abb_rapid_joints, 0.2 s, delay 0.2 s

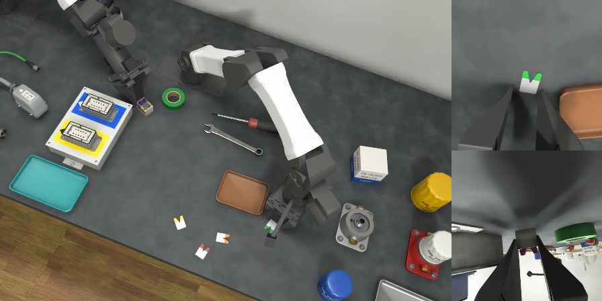R joints 76 29 102 1 97 6, 206 202 23, 30 68 -67, -92 40 -1, 26. L joints -52 48 62 70 90 111, 386 654 12, -1 0 -100, -30 -95 0, 35. Camera 770 551 998, -46 -7 -88, -35 93 11
T_ROB_R: MoveAbsJ [75.6,29.1,102.2,1.0,97.0,5.9], vmax, fine, tool0;
T_ROB_R: g_MoveTo 26.1;
T_ROB_L: MoveAbsJ [-52.1,47.6,62.2,70.5,90.5,110.5], vmax, fine, tool0;
T_ROB_L: g_MoveTo 34.6;

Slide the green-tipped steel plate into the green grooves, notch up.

T_ROB_R: g_MoveTo 16.1;
T_ROB_L: MoveAbsJ [-52.1,46.8,63.6,69.7,90.3,110.6], vmax, fine, tool0;
T_ROB_L: g_MoveTo 26.6;
